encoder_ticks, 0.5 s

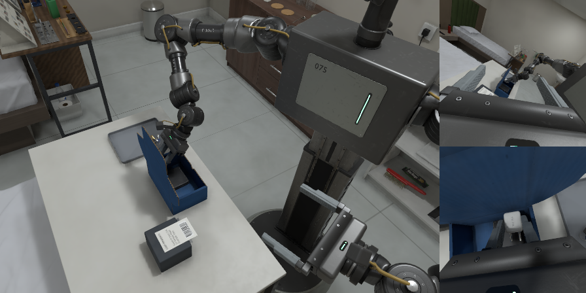R joints 50 76 -104 126 0 -59 -74, 404 -439 107, 59 -16 -79, -27 -96 0, 35. L joints 62 46 -42 106 -43 33 -92, 527 113 507, 0 -100 -7, -97 -2 26, 110. Torso joints 876. Base. Camera 861 216 1014, -53 -44 -72, -67 74 5
2622,2914,863,3484,2043,1375,1207,35,2750,2568,1568,3249,1554,2426,1001,110,876,0,0,2048

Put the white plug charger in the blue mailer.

2550,2849,847,3379,2183,1416,1124,15,2750,2568,1568,3249,1554,2426,1001,110,876,0,0,2048
